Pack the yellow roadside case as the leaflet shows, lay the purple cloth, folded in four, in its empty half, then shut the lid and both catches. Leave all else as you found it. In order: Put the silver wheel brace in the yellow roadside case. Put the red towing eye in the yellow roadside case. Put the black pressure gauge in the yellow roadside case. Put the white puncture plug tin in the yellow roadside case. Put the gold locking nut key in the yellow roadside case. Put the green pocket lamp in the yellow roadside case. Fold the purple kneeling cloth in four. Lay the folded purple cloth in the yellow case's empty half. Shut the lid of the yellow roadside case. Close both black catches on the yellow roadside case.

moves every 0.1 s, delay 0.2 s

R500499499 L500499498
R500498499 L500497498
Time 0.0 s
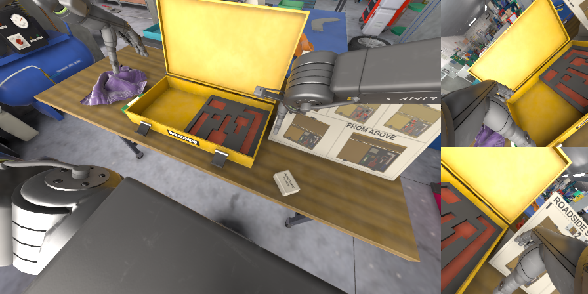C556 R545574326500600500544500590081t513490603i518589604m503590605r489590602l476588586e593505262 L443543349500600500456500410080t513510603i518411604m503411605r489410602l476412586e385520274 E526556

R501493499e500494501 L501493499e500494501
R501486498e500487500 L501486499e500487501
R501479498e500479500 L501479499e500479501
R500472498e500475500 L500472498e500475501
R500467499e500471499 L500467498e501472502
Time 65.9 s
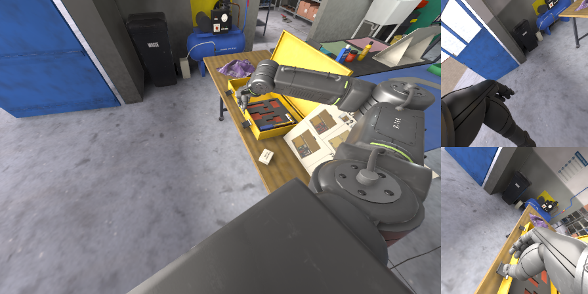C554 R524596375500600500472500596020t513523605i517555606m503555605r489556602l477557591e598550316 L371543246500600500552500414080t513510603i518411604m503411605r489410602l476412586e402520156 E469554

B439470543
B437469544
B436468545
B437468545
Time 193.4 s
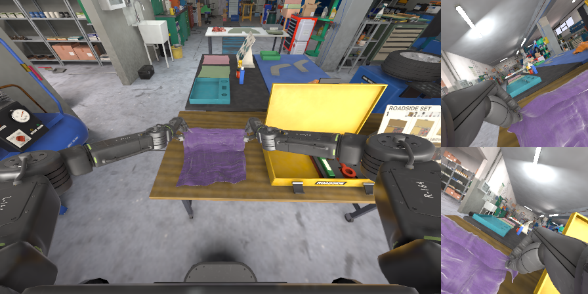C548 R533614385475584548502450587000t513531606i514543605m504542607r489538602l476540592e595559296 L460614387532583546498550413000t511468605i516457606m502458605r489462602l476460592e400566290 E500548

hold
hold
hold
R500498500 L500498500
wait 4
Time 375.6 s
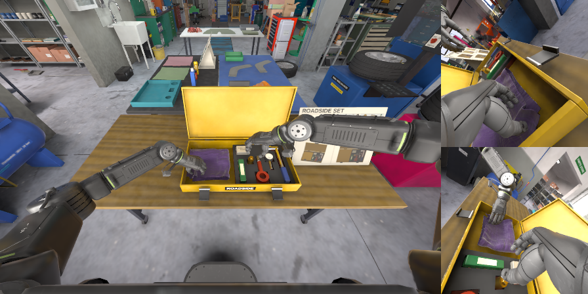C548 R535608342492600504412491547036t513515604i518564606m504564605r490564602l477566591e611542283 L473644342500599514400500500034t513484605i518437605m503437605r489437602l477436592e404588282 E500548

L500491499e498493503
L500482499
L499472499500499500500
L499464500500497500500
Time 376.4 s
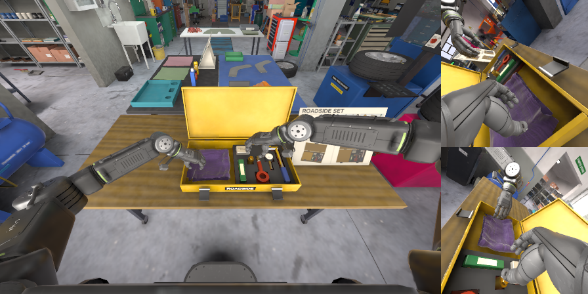C548 R535608342492600504412491547036t513515604i518564606m504564605r490564602l477566591e611542283 L473631343499599513400500495034t513484605i518437605m503437605r489437602l477435592e401583283 E500548

L497467502497479499500
L498475502498484499500
L499485500499490500500
hold
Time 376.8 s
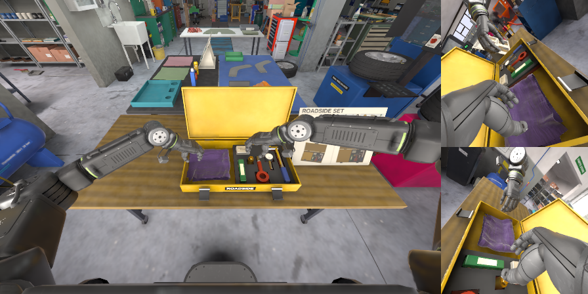C548 R535608342492600504412491547036t513515604i518564606m504564605r490564602l477566591e611542283 L472618344497600509404500472034t513484605i518437605m503437605r489437602l477435592e398578283 E500548

L500497499500498500500
hold
hold
R499492502500502500500 L500502492500497499500
R499483507499504501500e496491503 L501506482501493498500
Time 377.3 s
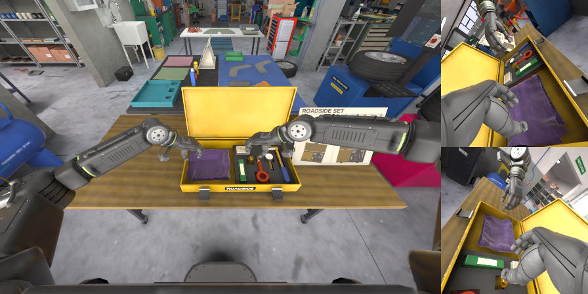C548 R535608342492600504412491547036t513515604i518564606m504564605r490564602l477566591e611542283 L472616344497600509406500466034t513484605i518437605m503437605r489437602l477435592e397576283 E500548

R497467514498507502500e494485504 L503512467501487495500
R496454521496511504500e492481505 L505518452502481493500
R494442531495516506500e487479509 L506525438503476491500
R493437541494521508500e482477512 L508530428504472490500
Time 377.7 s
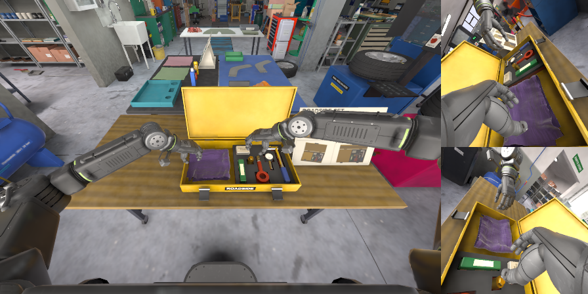C548 R535604344491600503414491551036t513515604i518564606m504564605r490564602l477566591e610539283 L473618339498600509409502460034t513484605i518437605m503437605r489437602l477435592e395577280 E500548

R491437551494526511500e477476515 L509535423505471489500
R490442557494529514500e472479519 L510539423506470489500
R490447562494531515500e467481521 L510543426506471489500
R490450564495532516500 L509546429507472490500
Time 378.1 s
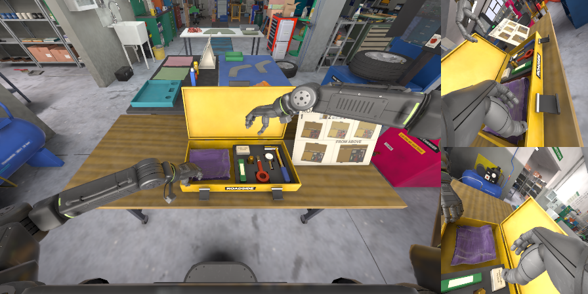C548 R533585357483599499428488568036t513515604i518564606m504564605r490564602l477566591e605532286 L475627318505599513425512435034t513484605i518437605m503437605r489437602l477435592e388585264 E500548

R489452564495533516500 L508545435507474492500
R489453564495534516500 L507541442507477494500
R489455564496534516500 L505532453505482495500
R489460564496533516500e440493523 L504523466504487497500
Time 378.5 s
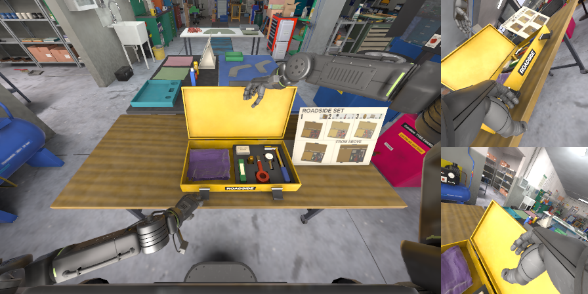C548 R529568377467594501458484589036t513515604i518564606m504564605r490564602l477566591e594526293 L478642296511597522450525417034t513484605i518437605m503437605r489437602l477435592e390599241 E500548

R489477560498531516500 L502514480
R490496554500529514500
R492510543502523511500
R495514531502517508500
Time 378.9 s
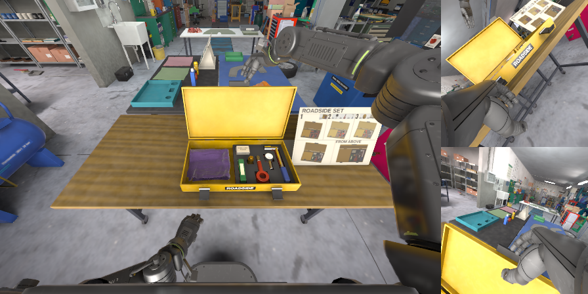C548 R525555398452587510495486599036t513515604i518564606m504564605r490564602l477566591e576524302 L480651284510595529467531411034t513484605i518437605m503437605r489437602l477435592e396604226 E500548

R497511517502511505500 L501499499500500500500
hold
hold
R501501499
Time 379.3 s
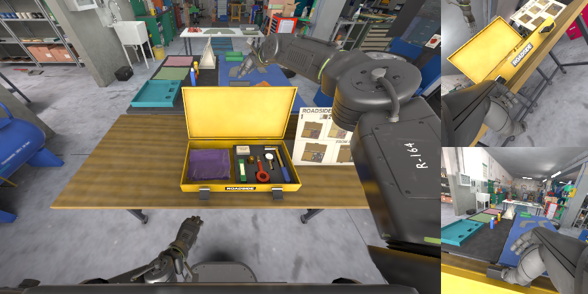C548 R523558410446581522518486597036t513515604i518564606m504564605r490564602l477566591e565529306 L480651283510595529467531411034t513484605i518437605m503437605r489437602l477435592e397605225 E500548

L500500499
hold
R500502498
R500507496
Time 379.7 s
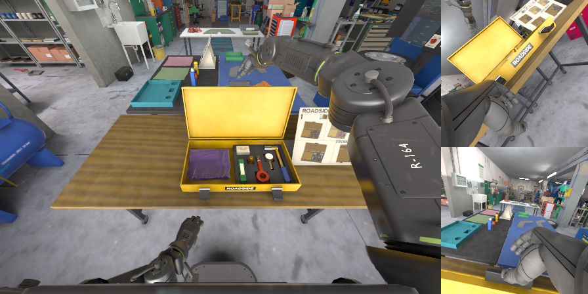C548 R523558412446581524521485597036t513515604i518564606m504564605r490564602l477566591e564530306 L480651283510595529468531411034t513484605i518437605m503437605r489437602l477435592e396605225 E500548

R500512495
R501517494
R501518494
R501517494
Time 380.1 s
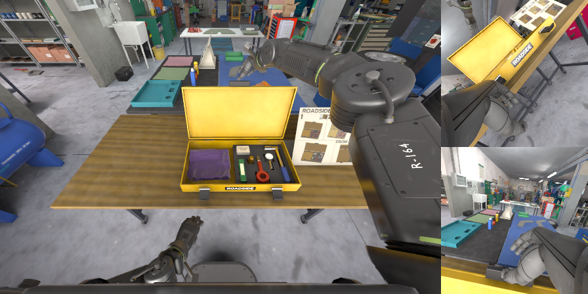C548 R523560411446581524521485597036t513515604i518564606m504564605r490564602l477566591e565530306 L480651283510595529468531411034t513484605i518437605m503437605r489437602l477435592e396605225 E500548

R501513495
hold
R500503497
hold
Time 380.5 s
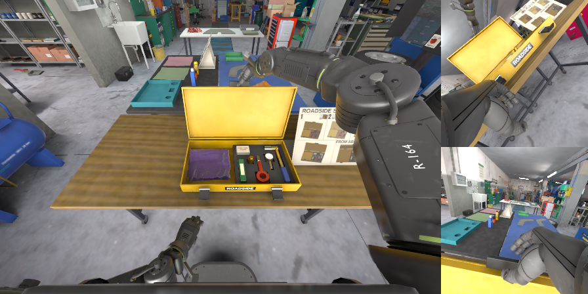C548 R523566410446581524521485597036t513515604i518564606m504564605r490564602l477566591e567530306 L480651283510595529467531411034t513484605i518437605m503437605r489437602l477435592e396605225 E500548

Rt500506500i500494500m500494500r500495500l500494500
Rm500490500
Ri500494500m500495500r500495500l500494500
R501500499t499500500i500494500m500495500r500494500l500495500
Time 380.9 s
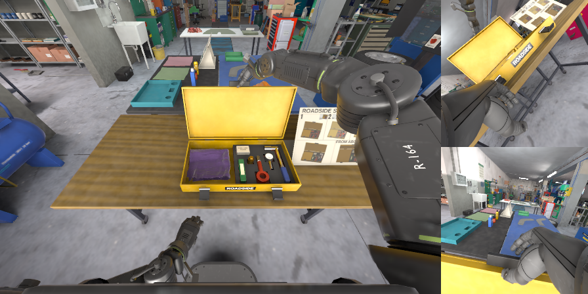C548 R523567410446581524521485597034t513516604i518562606m504562605r490563602l477565591e568530306 L480651283510595529467531411034t513484605i518437605m503437605r489437602l477435592e396605225 E500548

Rt500505499i500497499m500501500r500493500l500494500
Rt500508498i500497498m500500499
Ri500499499
hold
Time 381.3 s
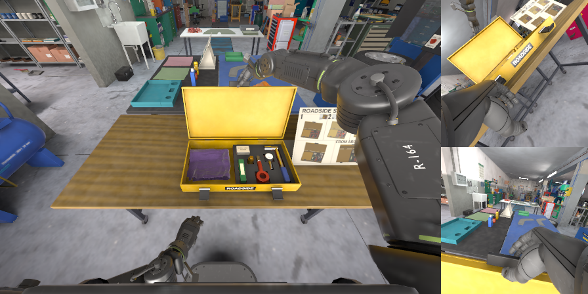C548 R523567410446581524521485597025t513517605i518555605m504555605r490555602l477557591e568530306 L480651283510595529468531411034t513484605i518437605m503437605r489437602l477435592e396605225 E500548

hold
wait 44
R501497492503498499500
R501496482505496499500
R502493467509493498500e532468481
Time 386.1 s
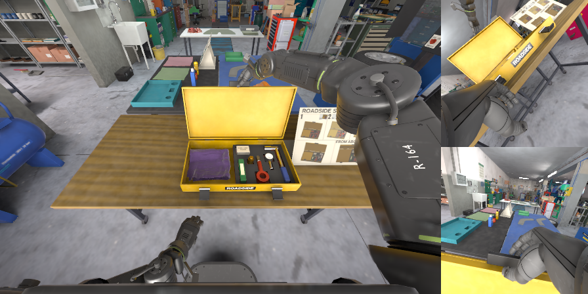C548 R523567409446581524520485597024t513519604i518554604m504556604r490552602l477554591e568531306 L480651283510595529468531411034t513484605i518437605m503437605r489437602l477435592e396605225 E500548

R502492453512491498500t500506499i500498500m500498500r500498500e536459474
R501494449512490499500t500506499i500497499e538469474
R499497451510490500500t500507499i500496499m500497500r500498499
R499500458509491500500t501506499i500495499m500497500r500497499
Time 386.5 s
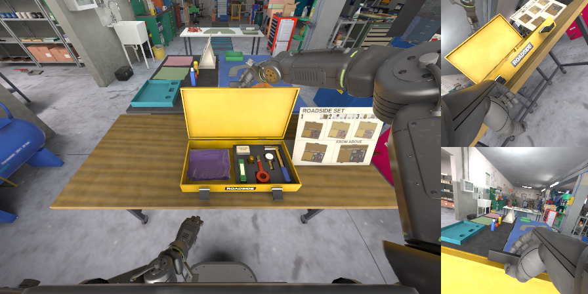C548 R523565400447580529514474596016t513526603i518554605m504555604r490552603l477555592e576521300 L480651283510595529467531411034t513484605i518437605m503437605r489437602l477435592e396605224 E500548

R500501463510492500500t501506499i500494499m500497500
R500503458513493500500t500506498i499494499m500497499
R500506448516494500500t500506498i499493498m500497499
R501510440517496500500t499502500i500495499m500498500
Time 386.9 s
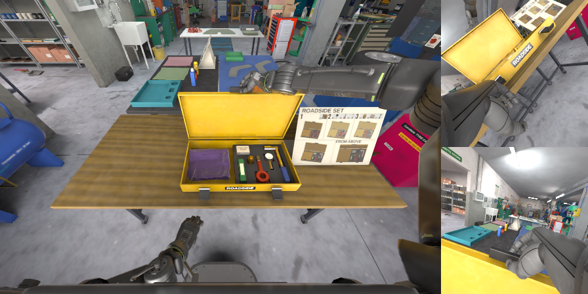C548 R523565387444577532504464593007t514532602i518551604m504551604r490549602l477554591e590523295 L479651283510595529467531411034t513484605i518437605m503437605r489437602l477435592e396605225 E500548

R502514437516498500500t499498501i500496500m500499501e542550472
R501519438513499500500t499497501i500498500m500501501e533543473
R500525439511499500500t499497501e528537474
R500530441510499501500m500499500r500501500e522536474
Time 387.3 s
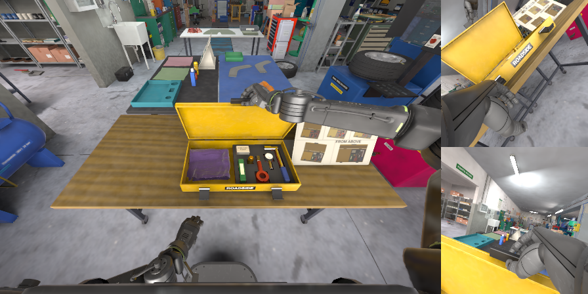C548 R523568369443570543500448585007t514531603i518550605m504550605r490549602l477554591e607540287 L479651283510595529467531411034t513484605i518437605m503437605r489437602l477435592e396605225 E500548

R500535442509499501500m500499500
R500538445509499501500t500499500l500501500
R500542448509500500500i500501500m500501500r500502500
R500546452508500500500t500499500i500503500m500503500r500504500e507535481
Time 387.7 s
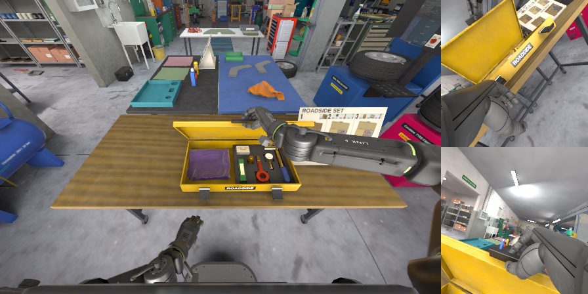C548 R523578350443565550500439579009t513528604i517549605m504550605r490550602l477554591e615551279 L479651283510595529467531411034t513484605i518437605m503437605r489437602l477435592e396605225 E500548

R500550455507500500500t500497501i500504501m500504500e504533483
R500553459506500500500e501533485
R500556462505500500500e498533487
R500560467505500500500e495534490
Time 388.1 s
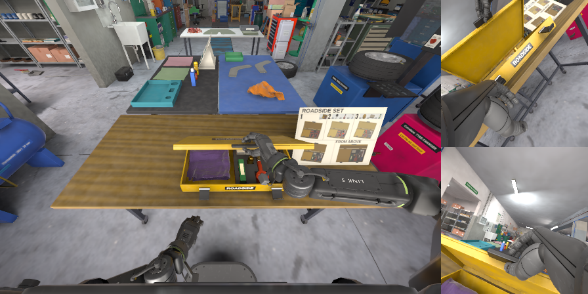C548 R523592335443560556500431573015t513525604i517553605m504553605r490553602l477555591e617563272 L479651283510595529467531411034t513484605i518437605m503437605r489437602l477435592e396605225 E500548

R500561471505499500500t500501500e491534492
R499557477505499500500e490531495
R499551481504499500500t499502500e489527497
R499543486503500500500t499503499
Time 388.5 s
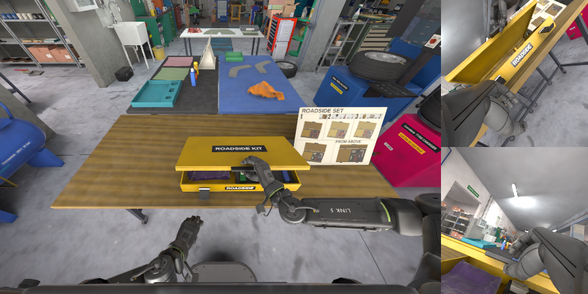C548 R523611325442556560500427569019t513522605i517553606m504554605r490554602l477555591e616574268 L479651283510595529467531411034t513484605i518437605m503437605r489437602l477435592e396605225 E500548

R500536490503500499500t500504499
R500530493
R500526495502500500500t502505499
R500518496501500500500
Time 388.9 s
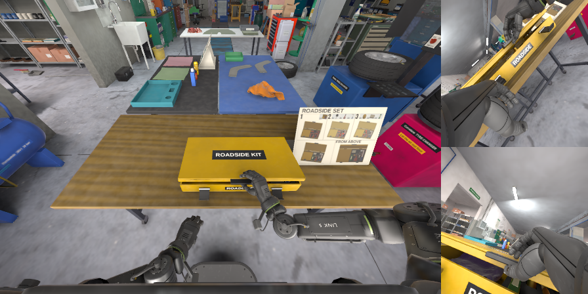C548 R523625321442553562500424565019t511522605i517553606m504554605r490555602l477555591e613582267 L480651283510595529467531411034t513484605i518437605m503437605r489437602l477435592e396605225 E500548

Rt503506499r499497500
Rt503507499
Rr499495500
Rt504507499
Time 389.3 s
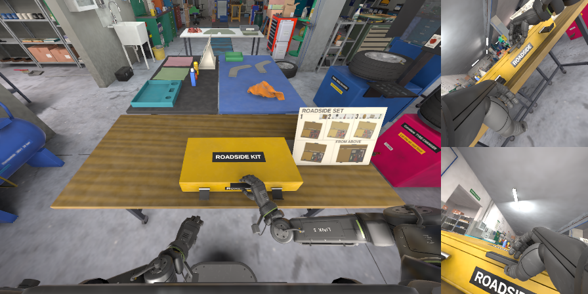C548 R523630320442552563500423564019t511523605i517553606m504554605r490557602l477556591e610586267 L480651283510595529467531411034t513484605i518437605m503437605r489437602l477435592e396605225 E500548

Rm500499500r500493499
R500501498t505503499i500504500m500504501r500497499l500505500
R500501494t505500498i500506500m500506500r500499499l499507500
R500500487m500506500r499499499l500506500
R501499477t503499499m500502500r499498499l500502500
R503499469499500499500t501498500e507499490
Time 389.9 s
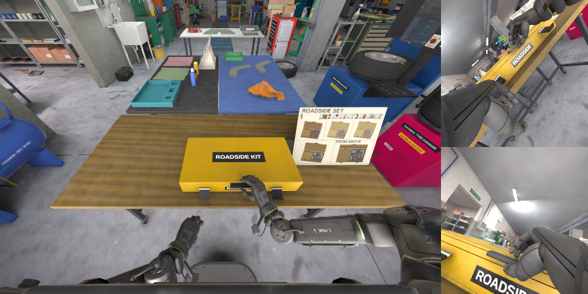C548 R523631319443552563500423564022t514523604i517558606m503559605r489560603l477561592e610586267 L480651283510595529467531411034t513484605i518437605m503437605r489437602l477435592e396605225 E500548

R508501465497500497500t498497501r501498499e510495487
R517506464494500493500t497497501r501498499
R532513466490500487500
R545520467487500482500
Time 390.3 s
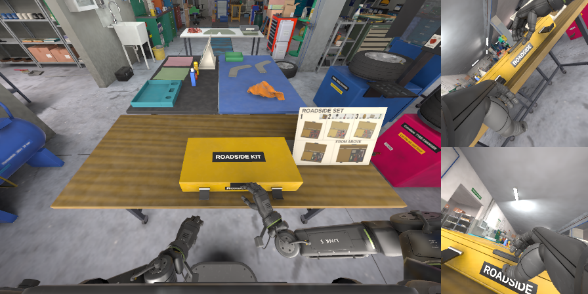C548 R524631310444555562498424565026t514521604i518559606m503560606r489561602l477562592e612586264 L480651283510595529467531411034t513484605i518437605m503437605r489437602l477435592e396605225 E500548

R553524467485500478500t500499500r500501500
R557526467483501476500
R558527467482501476500
R557526468482501476500
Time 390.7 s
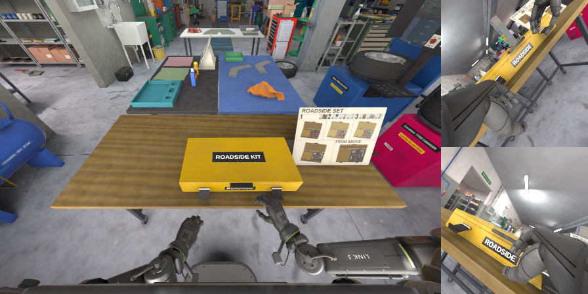C548 R539638299457573553485436575028t513519604i518559606m503560606r489559602l477562592e620578255 L479651283510595529467531411034t513484605i518437605m503437605r489437602l477435592e396605225 E500548

R552525471484500478500
R545521474486500481500
R534516480489500485500
R524511486492500490500
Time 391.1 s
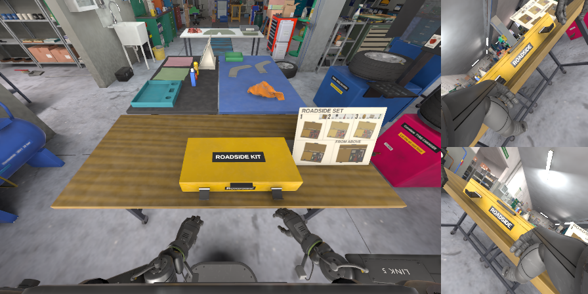C548 R558647288478590537471458586028t513519604i518559606m503560606r489559602l477562592e627567244 L479651283510595529467531411034t513484605i518437605m503437605r489437602l477435592e396605226 E500548

R513506493496500494500
hold
hold
hold
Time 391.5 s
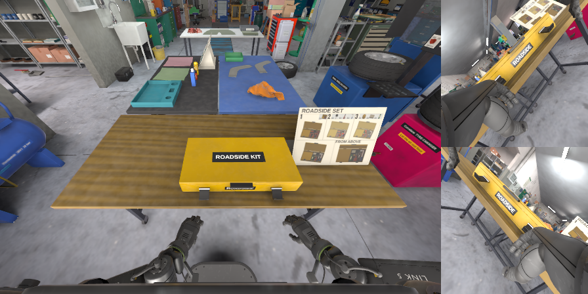C548 R566651284489595529467468589028t513519604i518559606m503560606r489559602l477562592e628562240 L479651283510595529467531411034t513484605i518437605m503437605r489437602l477435592e396605226 E500548

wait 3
R499500500
hold
hold
Lt502499500i500498500
Lt519493500i500490500m500492502r500497500
Lt538473491i502466494m500478502r500487501l498494499
Lt541456477i504453484m500451492r498462495l495482495
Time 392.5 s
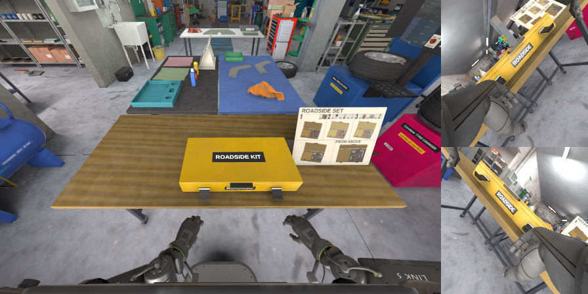C548 R566651284489595529467469589028t513519604i518559606m503560606r489559602l477562592e628562240 L479651283510595529467531411034t513484605i518437605m503437605r489437602l477435592e396605226 E500548

Lt523446464i504458478m501449484r496450484l492473489
Lt496452465i502479485m501462480r497460480l493472484
Lt488471479i501492493l496483488
Lt492489491i501495495m500492493r499492492
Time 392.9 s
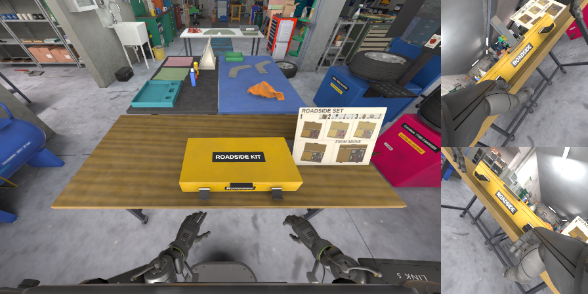C548 R566651284489595529467469589028t513519604i518559606m503560606r489559602l477562592e628562240 L479651283510595529467531411040t560442584i521390592m503390601r487399598l472418587e396605226 E500548

Lt494497499l499495495
Rt501501500i500502500 Lt496498500i500499498m500499498
Rt519510499i501515500m500508502r500503501 Li500500499m500499499l499497497
Rt538527490i502535495m500525503r499513502l498506500 Lm500498498
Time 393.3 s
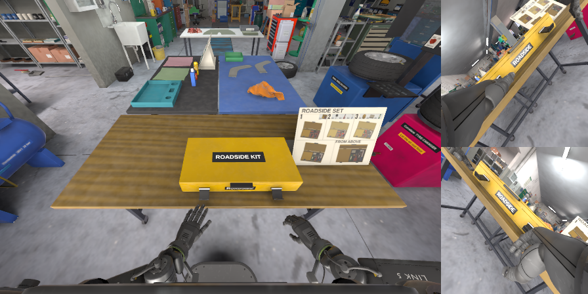C548 R566651284489595529467469589028t513519604i518559606m503560606r489559602l477562592e628562240 L479651283510595529467531411026t549414563i523380582m504371586r485378582l467400575e396605226 E500548

Rt541542477i504551481m500551493r497540496l495517497 Lm500499498
Rt522550465i504544476m500553484r496552484l491531488 Lt501500500m500499498
Rt496545467i503524483m500536482r497543480l492530484
Rt489528479i501509492m500516488r499519488 Lm500498497
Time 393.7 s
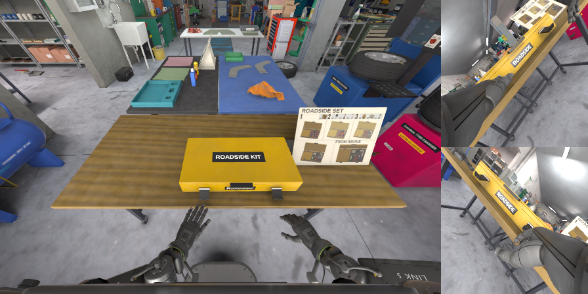C548 R566651284489595529467469589037t551542596i520595600m503588608r488577604l475569591e628562240 L479651283510595529467531411024t546413563i523380581m504371586r485378582l467397572e396605226 E500548

Rt493510491i500503497m500508493r500508492
Rt494503499m500506494r500504495l499506494
R499502500t497502500i500502498 L500502500t499500500m500498497
R499509501i500501498m500500499 L500509501
